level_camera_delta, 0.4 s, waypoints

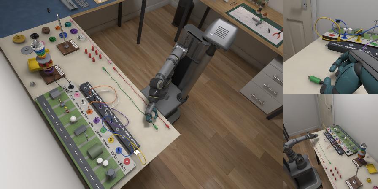R 194 947 427, 41 77 -49, -76 0 -65, 8, tips 14 25 90, 15 54 92, 5 36 62. Base. Camera 987, 11 84 53, 99 -13 0

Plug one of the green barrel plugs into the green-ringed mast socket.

R518541474499502499499t500500500i500499499m500500500
